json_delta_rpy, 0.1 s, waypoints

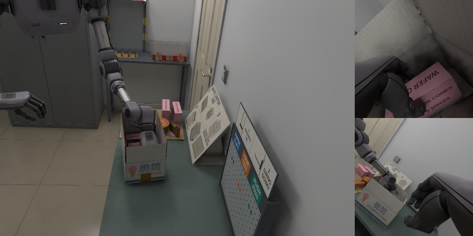R 561 -153 1232, 5 49 -87, 10 86 50, 22, tips 15 28 125, 22 65 125, 5 66 125, -12 66 122, -32 67 109. L 627 257 918, 13 -3 -99, -96 23 -14, 43, tips 15 -17 124, 23 -75 125, 5 -75 125, -12 -42 58, -28 -40 52. Base. Camera 1532 -180 1803, -71 46 -53, 50 86 8

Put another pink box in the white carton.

{"right": {"position": {"x": -0.1, "y": -0.4, "z": 0.4}, "rotation": {"roll": -0.2, "pitch": 0.3, "yaw": 0.2}, "grip": 0.24, "thumb": {"thumb_x": -0.1, "thumb_y": 0.6, "thumb_z": 0.0}, "index": {"index_x": 0.4, "index_y": 0.1, "index_z": 0.0}, "middle": {"middle_x": 0.0, "middle_y": 0.1, "middle_z": 0.1}, "ring": {"ring_x": 0.1, "ring_y": 0.0, "ring_z": 0.0}, "little": {"little_x": 0.2, "little_y": 0.1, "little_z": 0.0}}, "left": {"position": {"x": 0.1, "y": -0.6, "z": 0.2}, "grip": 0.29, "thumb": {"thumb_x": 0.0, "thumb_y": -3.0, "thumb_z": 0.0}, "index": {"index_x": 0.0, "index_y": 2.9, "index_z": -0.3}, "middle": {"middle_x": 0.0, "middle_y": 2.0, "middle_z": 0.0}, "ring": {"ring_x": 0.2, "ring_y": 0.7, "ring_z": 0.7}, "little": {"little_x": 0.4, "little_y": 0.7, "little_z": 0.6}}, "base": {"forward": 0.1, "left": 0.2, "turn_left": 0.0}}
